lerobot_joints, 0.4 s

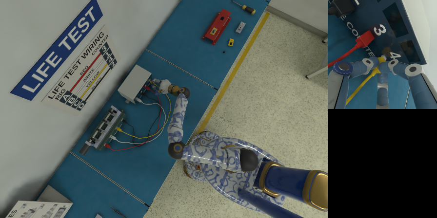R joints -25 91 -80 102 155 71 -29, 700 -213 51, 86 -8 -50, 17 -89 43, 5, tips 0 -15 146, 1 1 140, -13 8 146. Torso joints 534. Base. Camera 439 149 1139, 11 -21 -97, -89 -46 0
{"j1.pos": -25.1, "j2.pos": 91.4, "j3.pos": -80.4, "j4.pos": 102.4, "j5.pos": 154.8, "j6.pos": 70.6, "j7.pos": -28.9, "grip.pos": 3, "thumb_x.pos": 0.0, "thumb_y.pos": -14.9, "thumb_z.pos": 145.8, "index_x.pos": 1.3, "index_y.pos": 1.1, "index_z.pos": 139.9, "middle_x.pos": -12.6, "middle_y.pos": 7.6, "middle_z.pos": 146.1, "t1.pos": 534.5, "forward.pos": 0.0, "left.pos": 0.0, "turn_left.pos": 0.0}

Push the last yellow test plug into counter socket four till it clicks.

{"j1.pos": -24.6, "j2.pos": 91.4, "j3.pos": -80.3, "j4.pos": 101.0, "j5.pos": 154.6, "j6.pos": 69.7, "j7.pos": -28.6, "grip.pos": 0, "thumb_x.pos": -1.0, "thumb_y.pos": 0.1, "thumb_z.pos": 137.8, "index_x.pos": 0.3, "index_y.pos": 0.7, "index_z.pos": 138.3, "middle_x.pos": 1.7, "middle_y.pos": -11.5, "middle_z.pos": 133.6, "t1.pos": 534.4, "forward.pos": 0.1, "left.pos": 0.1, "turn_left.pos": 0.0}
